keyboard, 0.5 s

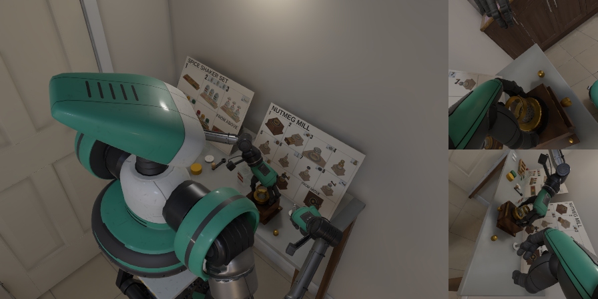R 244 1017 677, 21 96 20, -44 -9 89, 27, tips 15 26 124, 24 68 126, 6 68 125, -10 40 66, -21 39 60. L 137 1095 886, 0 100 2, -75 -1 66, 70, tips 15 -4 125, 23 -89 125, 6 -89 125, -10 -40 63, -22 -40 58. Base. Camera 2051, 0 70 72, 100 1 0

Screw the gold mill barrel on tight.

L> a4 r1 w1 q53 ring -1 -1 1 little 0 0 1
